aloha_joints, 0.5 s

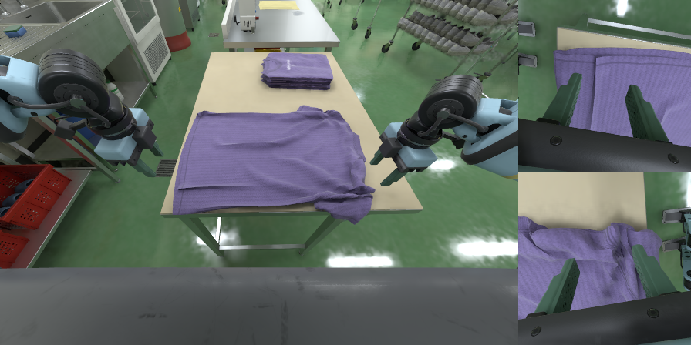R joints 98 63 -69 113 -97 96 135, 465 -329 901, 1 -1 -100, -100 -4 -1, 60. L joints 147 54 -120 120 -83 73 148, 460 260 947, 10 -1 -100, 99 -5 10, 50. Torso joints 397. Base. Head 0 55. Camera 190 0 1290, 57 0 -82, 0 -100 0
[2.557, 0.947, -2.101, 2.086, -1.451, 1.279, 2.584, 0.45, 1.714, 1.094, -1.210, 1.965, -1.699, 1.682, 2.363, 0.54, 0.397, 0.000, 0.000, 0.000, 0.000, 0.961]

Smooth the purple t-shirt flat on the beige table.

[2.506, 0.941, -2.124, 2.183, -1.471, 1.273, 2.735, 0.45, 1.671, 1.177, -1.193, 2.204, -1.677, 1.676, 2.521, 0.54, 0.397, 0.000, 0.000, 0.000, 0.000, 0.960]
